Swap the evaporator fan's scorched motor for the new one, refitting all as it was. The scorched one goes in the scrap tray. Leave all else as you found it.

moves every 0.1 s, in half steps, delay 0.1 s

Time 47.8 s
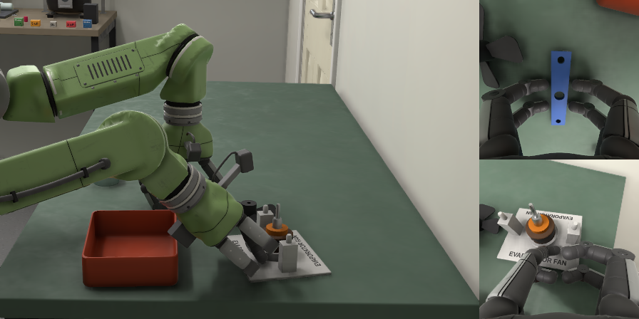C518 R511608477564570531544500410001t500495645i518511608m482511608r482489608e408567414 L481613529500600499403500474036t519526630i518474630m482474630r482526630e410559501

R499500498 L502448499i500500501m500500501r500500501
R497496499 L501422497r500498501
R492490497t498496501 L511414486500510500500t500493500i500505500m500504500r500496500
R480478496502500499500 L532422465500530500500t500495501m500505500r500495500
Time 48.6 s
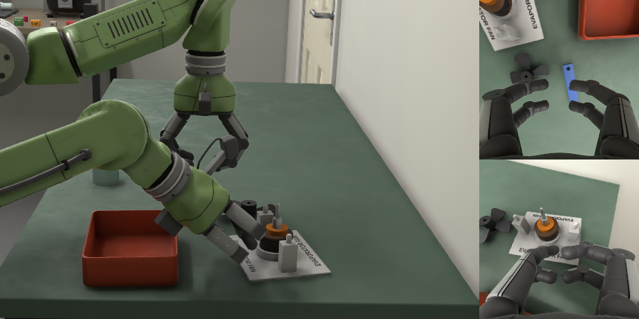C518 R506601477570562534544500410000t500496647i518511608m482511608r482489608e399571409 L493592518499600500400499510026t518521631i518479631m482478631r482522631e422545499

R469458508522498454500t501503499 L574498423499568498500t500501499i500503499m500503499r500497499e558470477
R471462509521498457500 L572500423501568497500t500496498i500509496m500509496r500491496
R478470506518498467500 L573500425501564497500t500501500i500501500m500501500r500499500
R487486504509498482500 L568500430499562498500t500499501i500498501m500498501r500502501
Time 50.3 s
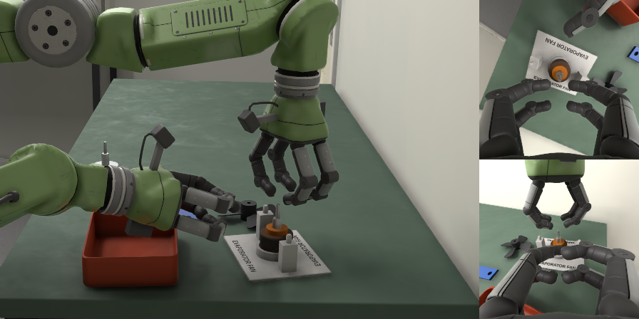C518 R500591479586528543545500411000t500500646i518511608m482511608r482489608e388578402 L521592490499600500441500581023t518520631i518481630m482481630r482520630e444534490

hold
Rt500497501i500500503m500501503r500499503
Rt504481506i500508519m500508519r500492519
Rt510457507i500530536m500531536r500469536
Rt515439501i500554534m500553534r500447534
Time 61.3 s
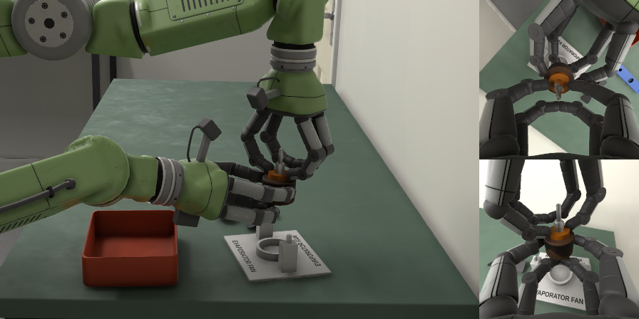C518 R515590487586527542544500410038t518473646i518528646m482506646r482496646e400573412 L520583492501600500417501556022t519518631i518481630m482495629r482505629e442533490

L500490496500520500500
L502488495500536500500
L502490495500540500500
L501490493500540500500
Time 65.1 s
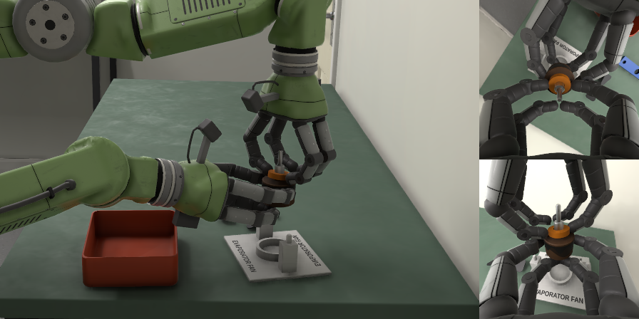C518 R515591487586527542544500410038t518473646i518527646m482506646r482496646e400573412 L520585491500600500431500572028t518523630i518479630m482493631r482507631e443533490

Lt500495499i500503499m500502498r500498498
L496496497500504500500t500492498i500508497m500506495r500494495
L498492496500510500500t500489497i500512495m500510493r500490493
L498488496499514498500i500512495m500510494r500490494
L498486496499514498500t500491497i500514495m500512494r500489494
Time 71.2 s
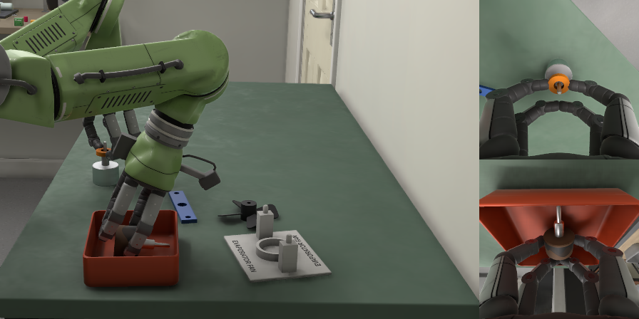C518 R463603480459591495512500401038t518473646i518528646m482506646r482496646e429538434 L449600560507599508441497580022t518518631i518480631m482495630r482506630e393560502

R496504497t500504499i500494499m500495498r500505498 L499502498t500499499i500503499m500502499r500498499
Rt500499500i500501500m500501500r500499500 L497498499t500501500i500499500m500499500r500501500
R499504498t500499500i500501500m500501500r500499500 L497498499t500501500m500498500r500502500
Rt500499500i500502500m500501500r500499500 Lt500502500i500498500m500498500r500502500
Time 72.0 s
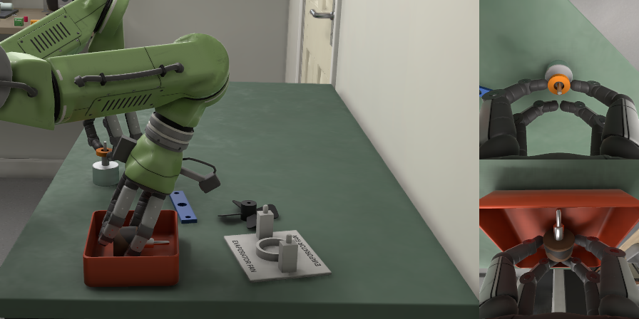C518 R463604480459591495512500401051t518467646i518533646m482513646r482490646e429539434 L450601560503600504441498581034t518525631i518475631m482488630r482513630e395557505

Rt500496500i500504500m500519500r500479500 L499482498t500496499i500511499
Rt500502500i500499500r500487500 L497486499498500501500t500496499
Rt500504500i500497500 Lt500496500i500505500
Rt500504500i500496500 L496496497i500504500
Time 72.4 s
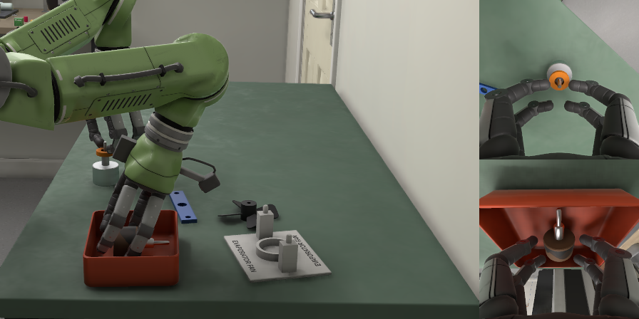C518 R463604480459591495512500401063t518461646i518539646m482534646r482466647e429539434 L449598559500600500441500581022t518521631i518483630m482485630r482515630e396555506

Rt500503500i500496500
L499498498t500501500i500501500m500501500r500499500
L499500498t500498498i500505498m500505498r500494498
L499502498t500498500i500501500m500499500r500500501
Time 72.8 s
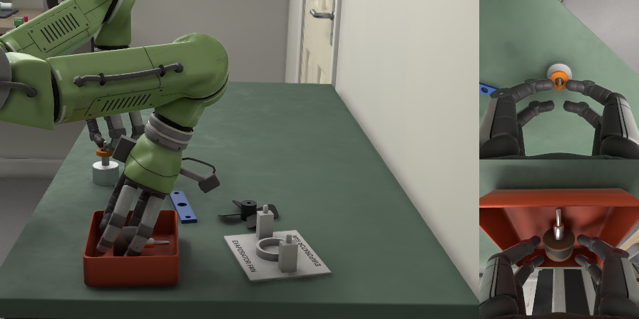C518 R463604480459591495512500401055t518464646i518536646m482535646r482465647e429539434 L450598559500600500441500581016t518517631i518485630m482486630r482514630e396555506

L497508499t500496498i500505498m500504498r500496498
L497512499t500499501i500499501m500498501r500503501
L496518497i500498501m500498501
L498524496
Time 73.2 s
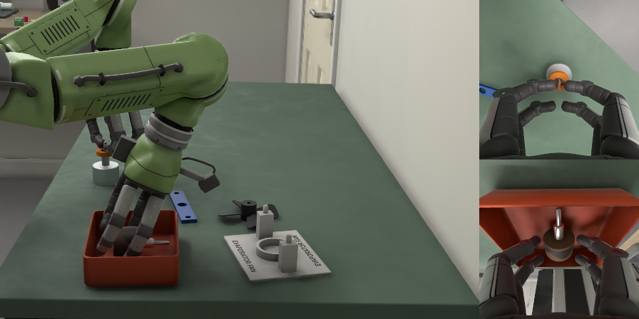C518 R463604480459591495512500401055t518464646i518535646m482535646r482465647e429539434 L450599560500600500441500581009t518513628i518488629m482488630r482512630e396556506

L498530496t500502503i500496503
R500496500 L498534496t500502503i500496504
R500484500 L496534497t500502504i500495505
R500470500 L496536497t500503504i500494507
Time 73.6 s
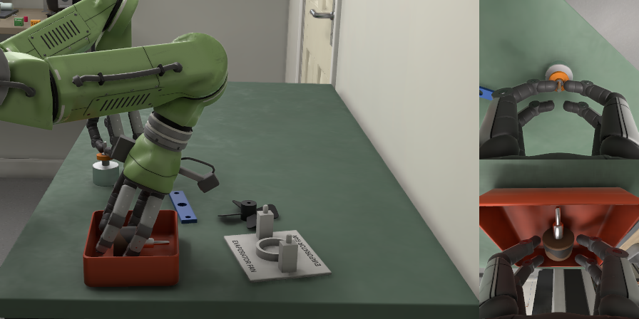C518 R463603480459591495512500401055t518464646i518535646m482535646r482465647e429538435 L450601560500600500441500581009t518513628i518489625m482486630r482514630e397557507

R500458500 L496536497i500491509
R501454502 L496532497t500500502i500497506m500504498r500496498
R500454504 L495522498t500495499i500503503m500510495r500490495
R500456504 L495514498t500492497i500508500m500515491r500485491
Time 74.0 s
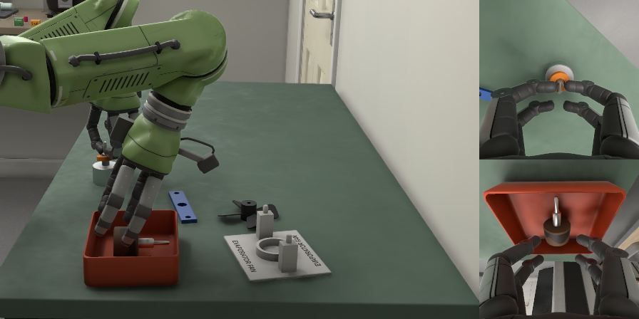C518 R463594479460591496511500401055t518464646i518535646m482535646r482465647e428533434 L450602559500600500441500581008t518513628i518489623m482489629r482511629e397557507

R499460503 L495512498t500492497i500508500m500512493r500488493
R497468499 Lt500493498i500507501m500507497r500493497
R496482497 Lt500492498i500508501m500508497r500492497
Lt500491497i500509500m500509496r500491496
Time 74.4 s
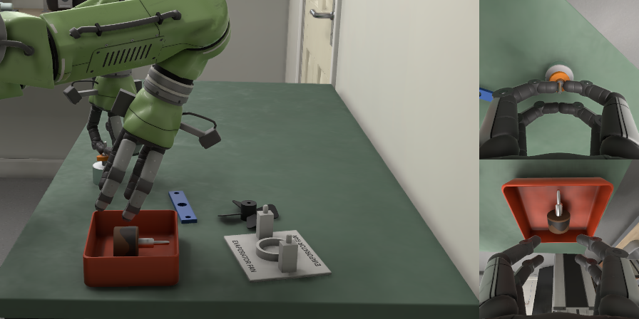C518 R463587480460591495512500401055t518464646i518535646m482535646r482465647e428528434 L450602560500600500441500581005t518512628i518490623m482494627r482506627e397557506

Lt500490496i500511499m500510495r500490495
R500500500
Lm500511494r500489494
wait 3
R500500500
R501500502
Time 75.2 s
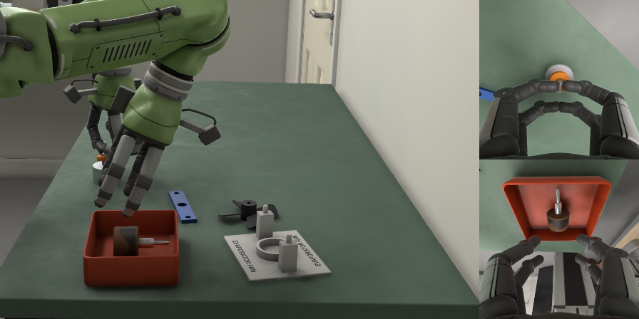C518 R463587480459591495512500401055t518464646i518535646m482535646r482465647e429528434 L450602560500600500441500581005t518512629i518491625m482494628r482506628e397557506

hold
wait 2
L496506497t500493497i500508499m500507496r500493496
L496500497t500498499i500502500m500502499r500498499
L496498497t500501500i500499500m500499500r500501500
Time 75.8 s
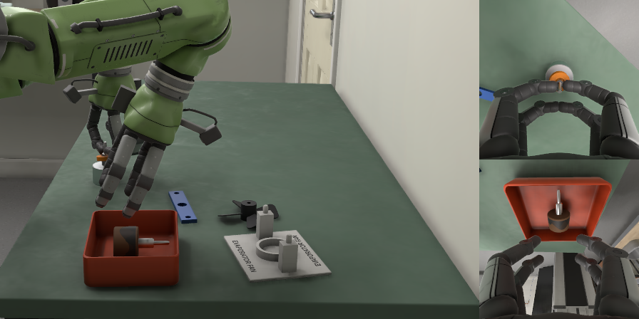C518 R463587480459591495512500401055t518464646i518535646m482535646r482465647e429528435 L450601559500600500441500581005t518512630i518491625m482494628r482506628e397557506

L496496497t500502499m500498500r500502500
Lt500503500i500498500m500498500r500502500
L496494497t500503500i500497500m500497500r500503500
L496500497t500503500i500496500m500496500r500504500
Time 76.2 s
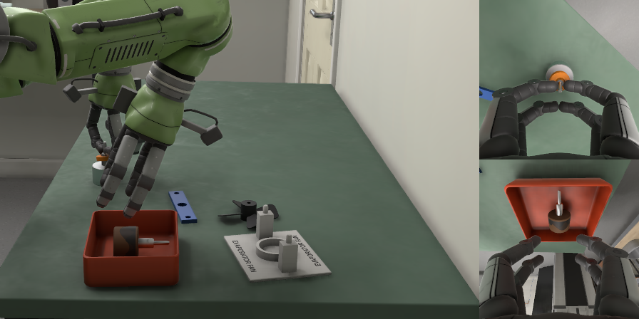C518 R464587480459591495512500401055t518464646i518535646m482535646r482465647e429528434 L450601559500600500441500581009t518514629i518489625m482492629r482508628e396557506

L497508499i500495503m500493501r500507501
L499516498t500501501i500497504r500506502
L499518498i500497505m500495501
L499522498t500501502i500497506m500498501r500503501
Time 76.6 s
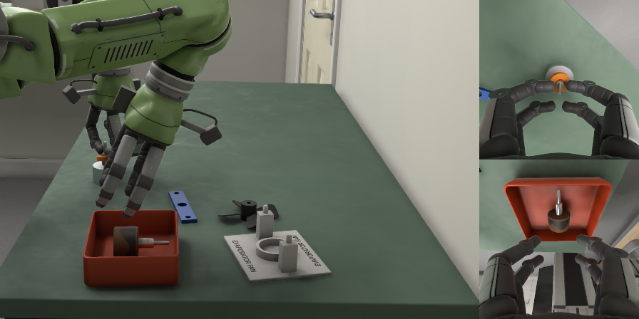C518 R463587480459591495512500401055t518464646i518535646m482535646r482465647e429528434 L450602559500600501441500581013t518516628i518486626m482485629r482515630e396558506

L498526496t500501503
L498526496t500502504i500497505r500501500
L498524496i500496505
L496520497t500502504i500496505
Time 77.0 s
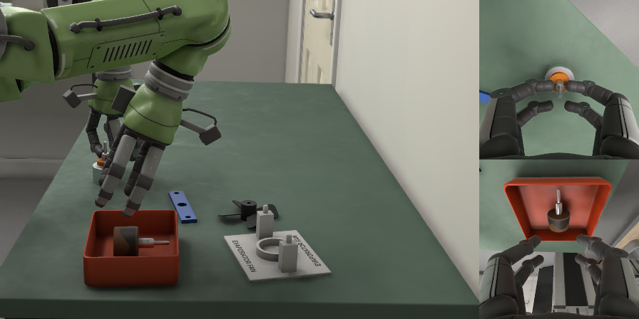C518 R463587480459591495512500401055t518464646i518535646m482535646r482465647e429528435 L450604560500600500441500581013t518515628i518486628m482484630r482516630e396559506

Lt500503505
Li500495505
Li500495505
Lt500504506i500495506
L498524496i500494506
L498528496t500505506e495508494
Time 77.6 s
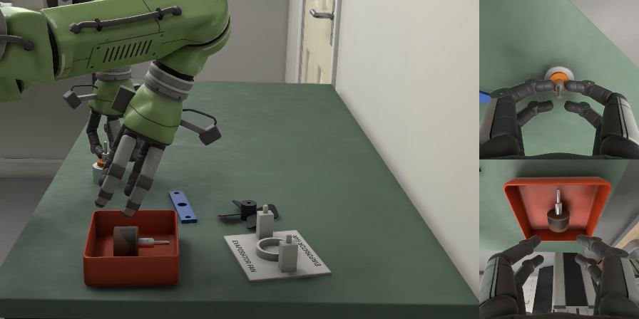C518 R463587480459591495512500401055t518464646i518535646m482535646r482465647e429528435 L450604560500600501441500581013t518515629i518486629m482484630r482516630e397559506

L496532497
L496536497i500493506
Lt500506507
hold
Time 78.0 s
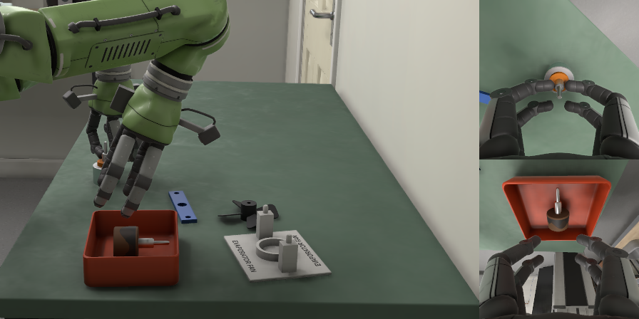C518 R463587479459591495512500401055t518464646i518535646m482535646r482465647e429528435 L450604560500600501441499581013t518515628i518486628m482484630r482516630e397558507

Lt500507507i500493507
Lt500507508i500492507
R504500500499500498500 L498534496t500508508
R511494486499504494500 L498524496
R521488470499510489500 L498514496i500491508
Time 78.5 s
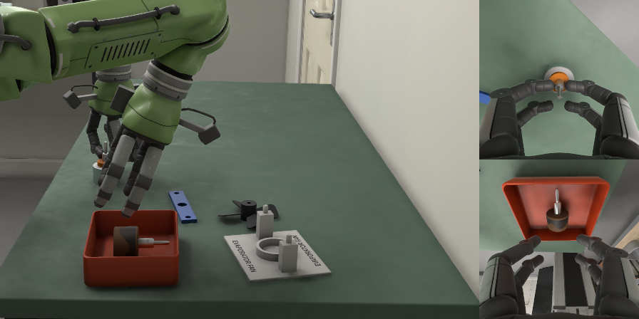C518 R464586477462593496510500400055t518464646i518535646m482535646r482465647e428528433 L450604560500600500441500581013t518515629i518486629m482484630r482516630e397558507

R532482447499516480500 L499506498t500509509
R542474427499520474500 L497500499t500503505i500497505m500502501r500498501
R547468413497522470500 L496502497t500496500i500505500m500504500r500495500
R548466411496524469500 Lt500494498i500507498m500505500
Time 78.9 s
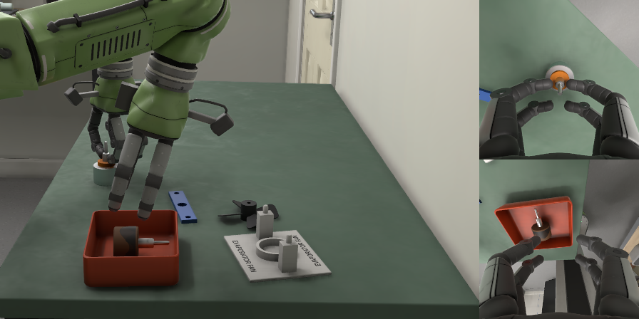C518 R473582465477597499497499400055t518464646i518535646m482535646r482465647e423531423 L450603560500600500441500581016t518517633i518484633m482485631r482515631e397557507

R545468414497522470500 Lt500494498i500508498m500505500r500495500
R542472420498520472500e479508457 Lt500498499i500501499m500505500r500495500e499506498
R533478435499516479500 Lt500501499m500505500r500495500
R521486457498512486500 Lm500505500r500495500
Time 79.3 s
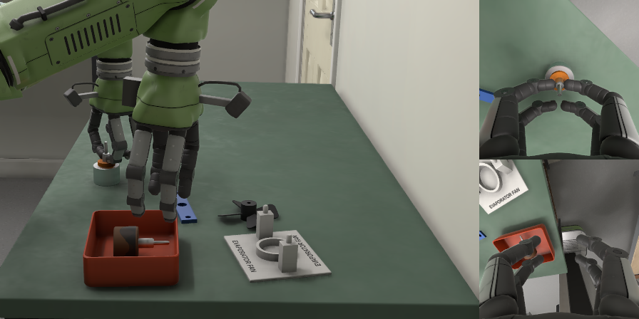C518 R482576449496600501482500402055t518464646i518535646m482535646r482465647e418533414 L450603559500600500441500581010t518513631i518487631m482491631r482509631e397558506

R509492478498506492500 Lt500500499m500501500r500499500
R503496492 Lt500495498i500507497m500505496r500495496
Lt500491495i500513493m500511492r500489492
Lt500489494i500517491m500514490r500486490
Li500516491
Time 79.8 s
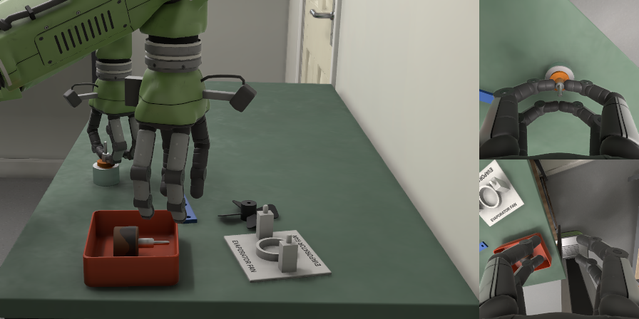C518 R484575446500600500479500402055t518464646i518535646m482535646r482465647e418534413 L450603559500600500441500581008t518512630i518488630m482494629r482506629e396558506

R497500499 Lt500489494m500514491r500486491
Li500516491
R496502497
R496500497
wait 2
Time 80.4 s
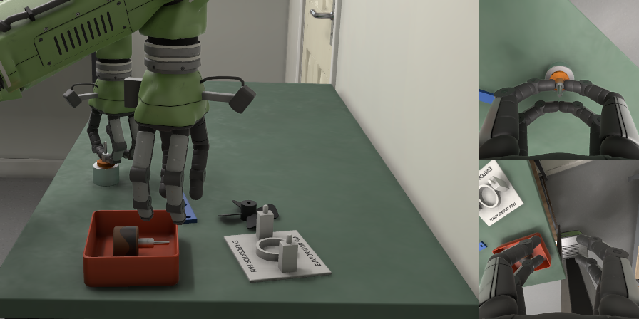C518 R484576446500600500479500402055t518464646i518535646m482535646r482465647e418534413 L450603560500600500441500581007t518512630i518488630m482494629r482506629e396558506

hold
L497480499
L498458496
L508430489
L519418475
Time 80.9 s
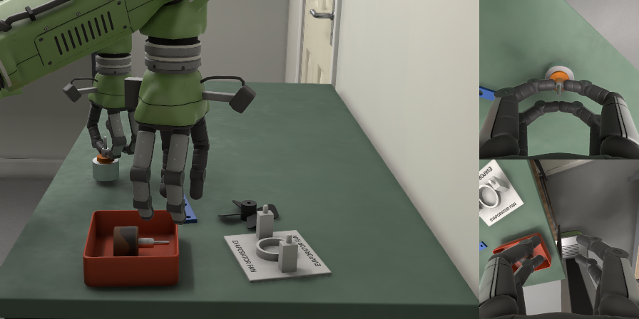C518 R484576447500600500479500402055t518464646i518535646m482535646r482465647e418534413 L450596559500600500441500581007t518512630i518488630m482494629r482506629e397554506

L543434455
L564464434
L576486422
L577494421
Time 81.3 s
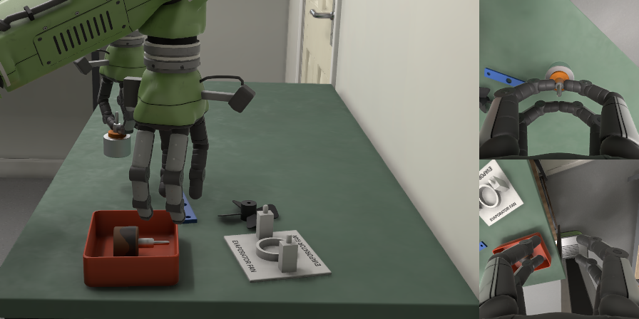C518 R484576446500600500479500402055t518464646i518535646m482535646r482465647e418534413 L460587549500600501441499581007t518512630i518488630m482494629r482506629e402549505

L577498421
L577498421
L577496419
L577496419
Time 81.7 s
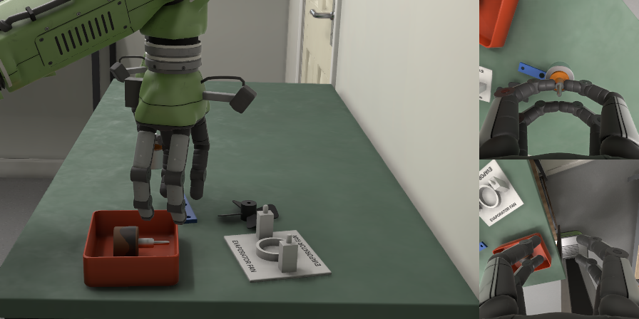C518 R484576446500600500479500402055t518464646i518535646m482535646r482465647e418534413 L477587533499600501441499581007t518512630i518488630m482494629r482506629e412549503

L578498418
L578498418
L577498421
L577498421
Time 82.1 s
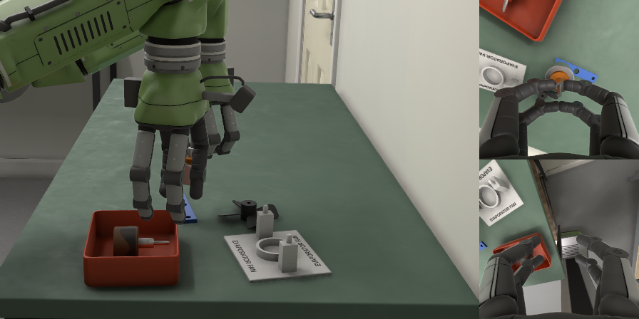C518 R484576446500600500479500402055t518464646i518535646m482535646r482465647e418534413 L494587517499600501441499581007t518512630i518488630m482494629r482506629e424549499

L577496421
L577496421t500490494i500517489
L574496423
L567496431
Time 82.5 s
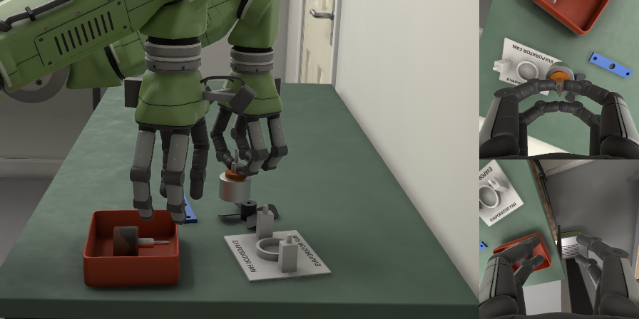C518 R484576446500600500479500402055t518464646i518535646m482535646r482465647e417534413 L510587500499600501441499581007t518512630i518488630m482494629r482506629e438546493

L552496446
L536496463
L516498481
hold
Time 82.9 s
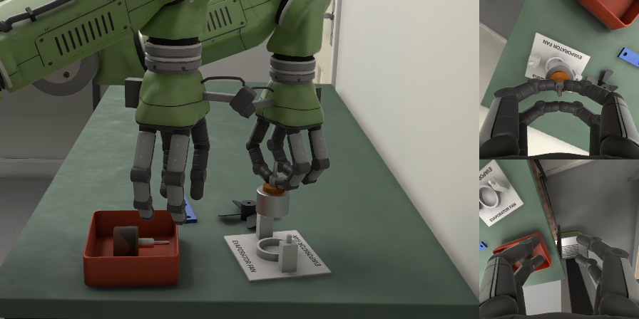C518 R484576446500600500479500402055t518464646i518535646m482535646r482465647e417534413 L520587490499600500441499581007t519512630i518488630m482494629r482506629e445543489

hold
hold
hold
hold
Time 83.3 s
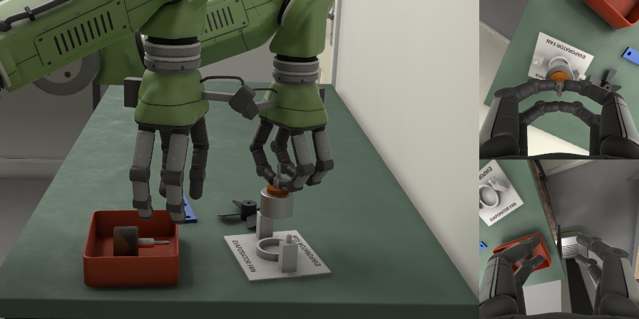C518 R484576446500600500479500402055t518464646i518535646m482535646r482465647e417534413 L520587490500600500441500581007t519512630i518488630m482494629r482506629e445543490

L500496500
hold
hold
L495498498
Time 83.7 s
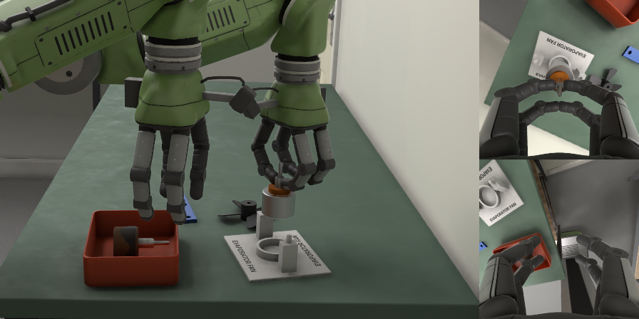C518 R484576446500600500479500402055t518464646i518535646m482535646r482465647e417534413 L521587490500600500441500581007t519512630i518488630m482494629r482506629e445543490

hold
hold
L497510499
L497524499
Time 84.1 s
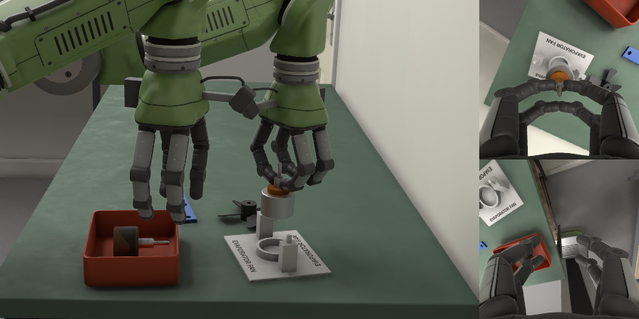C518 R484576446500600500479500402055t518464646i518535646m482535646r482465647e417534413 L521588490500600500441500581007t519512630i518488630m482494629r482506629e445543490

L497536499
L497538499
L496536497
L496526497
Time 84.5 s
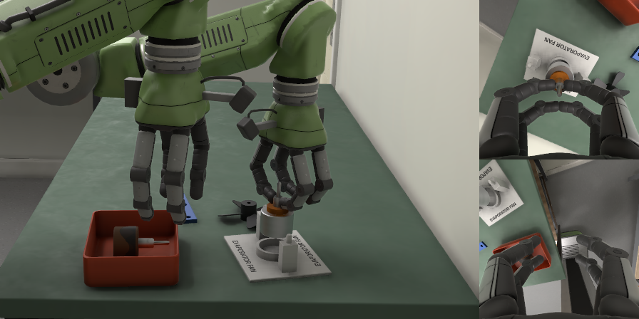C518 R484576446500600500479500402055t518464646i518535646m482535646r482465647e417534413 L521596490500600500441500581007t519512630i518488630m482494629r482506629e444547490

L497512499
hold
hold
hold
L496504497
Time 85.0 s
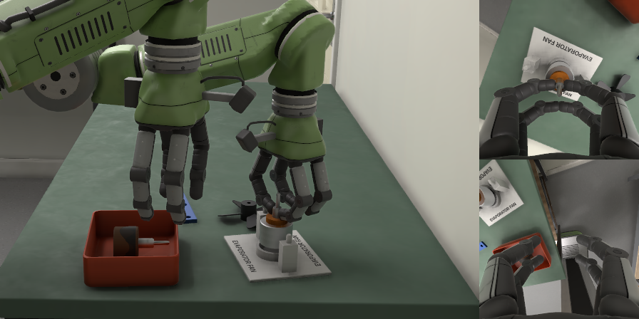C518 R484576446500600500479500402055t518464646i518535646m482535646r482465647e417534413 L521598490500600500441500581007t519512630i518488630m482494629r482506629e444548490

L496510497
L496512497
L497510499
L497510499
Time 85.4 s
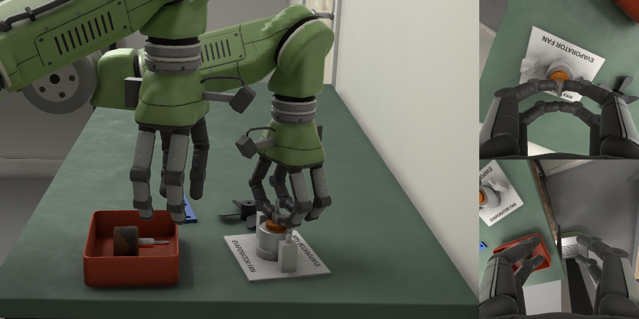C518 R484576446500600500479500402055t518464646i518535646m482535646r482465647e417534413 L521601490500600500441500581007t519512630i518488630m482494629r482506629e444549490

L497510499
L497506499
hold
hold
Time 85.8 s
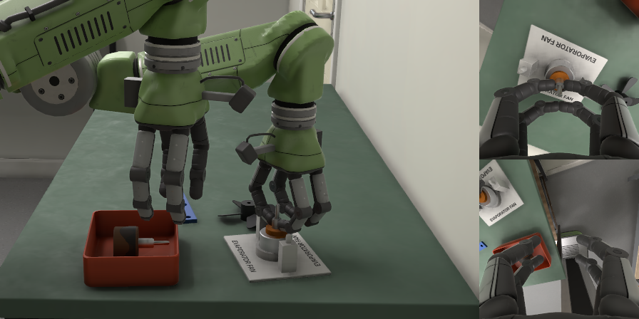C518 R484576446500600500479500402055t518464646i518535646m482535646r482465647e417534413 L521602490500600500441500581007t519512630i518488630m482494629r482506629e444550490

hold
L497498499t500495497i500509495m500507496r500493496
L497496499t500500501i500501500m500501500r500499500
Lt500501500i500499500m500499500r500501500
L496496497t500502500i500498500m500498500r500502500
L496494497t500502499i500498499m500498499r500502499
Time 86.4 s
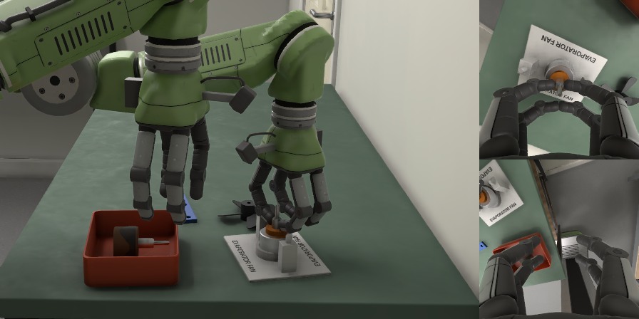C518 R484576446500600500479500402055t518464646i518535646m482535646r482465647e417534413 L521602490500600500441500581010t519513631i518487631m482493630r482507630e444550490

L497490499t500499499i500501499m500500499r500500499
L497474499t500504500i500496500m500494500r500506500
L494458501500498500500t500510500i500490500m500486501r500514501
L482442513500488500500t500511501i500489500m500485501r500515501
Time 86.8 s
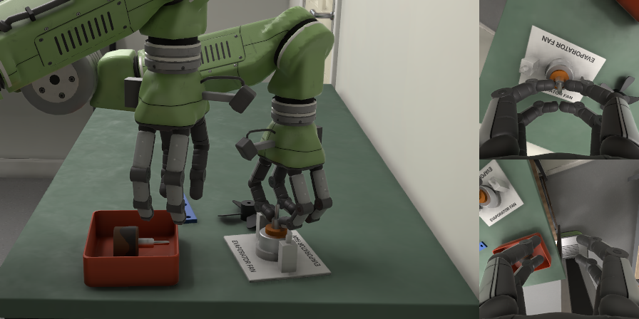C518 R484576446500600500479500402055t518464646i518535646m482535646r482465647e417534413 L520597490500600500441500581019t519518630i518483630m482487629r482513629e444548490

L465438530500472500500t500506501i500493500m500489501r500511501
L445458551500454500500
L428482568500438500500
L420498578499430503500t500500499
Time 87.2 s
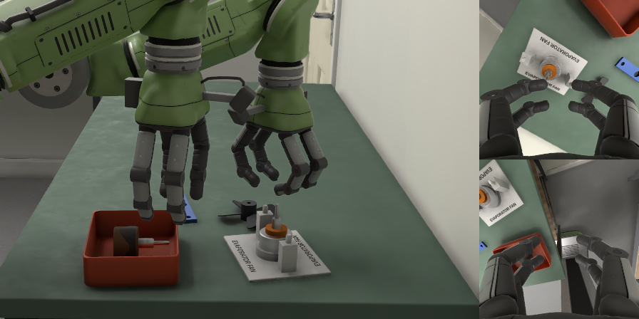C518 R484576446500600500479500402055t518464646i518535646m482535646r482465647e417534413 L513589498501600500424501565032t519524631i518476630m482477630r482523630e436551494

L416500580499430503500
L417500577499430503500
L417500577501430502500
L419506576501430502500
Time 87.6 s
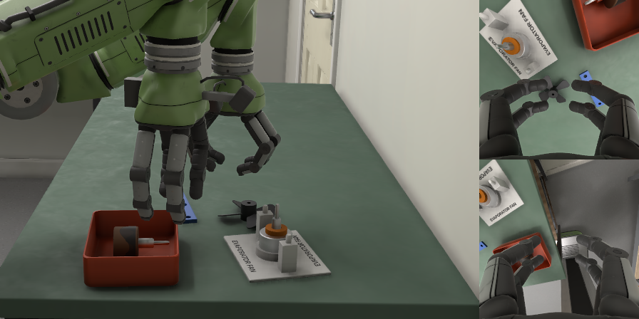C518 R484576446500600500479500402055t518464646i518535646m482535646r482465647e418534413 L496589514501600499402501520032t519524630i518476630m482477630r482524630e423555500

L422520573501432502500
L440546555501448502500
L462570536501466502500
R499500498 L482570518501484502500
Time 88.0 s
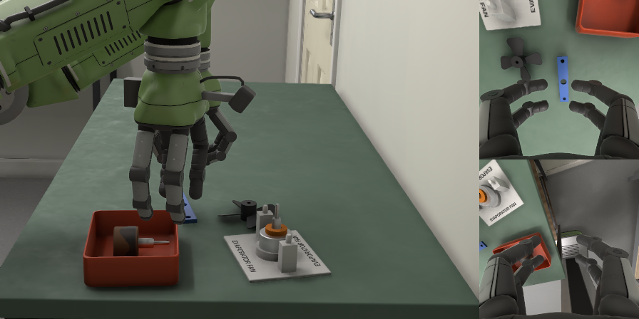C518 R484576446500600500479500402055t518464646i518535646m482535646r482465647e418534413 L482596527501600500402501479032t519524630i518476630m482477630r482524630e414563503

L493550503
L497524499
L496506497
hold
